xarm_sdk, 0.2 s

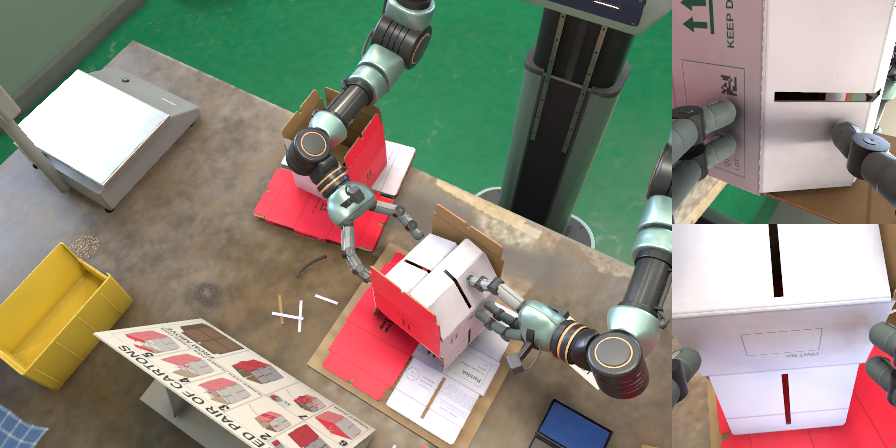R 520 -96 175, 25 86 -44, 96 -28 0, 104, tips 0 -62 146, 12 60 147, -12 60 147. L 530 86 207, -17 -90 -41, -8 -40 91, 60, tips 0 39 146, 12 -38 147, -12 -38 147. Base. Camera 943 203 1151, -37 -36 -85, -55 83 -12
right.set_servo_cartesian([519.6, -95.9, 174.6, 179.4, -64.2, 74.4])
right.set_gripper_position(703)
right.move_thumb(0.0, -61.6, 145.8)
right.move_index(11.5, 59.7, 146.5)
right.move_middle(-11.5, 60.0, 146.5)
left.set_servo_cartesian([530.2, 85.8, 207.3, 114.3, -0.2, -10.8])
left.set_gripper_position(402)
left.move_thumb(0.0, 38.8, 145.6)
left.move_index(11.5, -37.5, 147.0)
left.move_middle(-11.5, -38.3, 146.5)
base.move(0.0, 0.0, 0.0)

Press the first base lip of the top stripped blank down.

right.set_servo_cartesian([519.7, -95.2, 179.5, 179.0, -64.3, 74.8])
right.set_gripper_position(694)
right.move_thumb(0.0, -60.5, 145.9)
right.move_index(11.5, 58.1, 146.5)
right.move_middle(-11.5, 58.3, 146.6)
left.set_servo_cartesian([530.1, 86.4, 207.3, 114.3, -0.2, -10.8])
left.set_gripper_position(404)
left.move_thumb(0.0, 38.4, 145.6)
left.move_index(11.5, -37.1, 147.0)
left.move_middle(-11.5, -38.3, 146.6)
